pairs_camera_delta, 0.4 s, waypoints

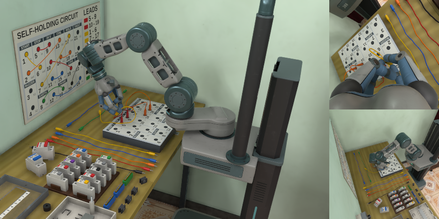R -196 -4 1601, 45 83 33, -87 33 36, 0, tips 0 28 121, 10 0 156, 0 36 156, -10 0 157. Base. Camera 870, 6 -88 -47

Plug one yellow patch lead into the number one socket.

position x=+5 y=+40 z=+19 rotation rx=-1.2 ry=+3.2 rz=-6.0 thumb thumb_x=+0 thumb_y=+0 thumb_z=+0 index index_x=-16 index_y=+0 index_z=-9 middle middle_x=+0 middle_y=+8 middle_z=+2 ring ring_x=+15 ring_y=+0 ring_z=-8 | base forward=+0 left=+0 turn_left=+0.0
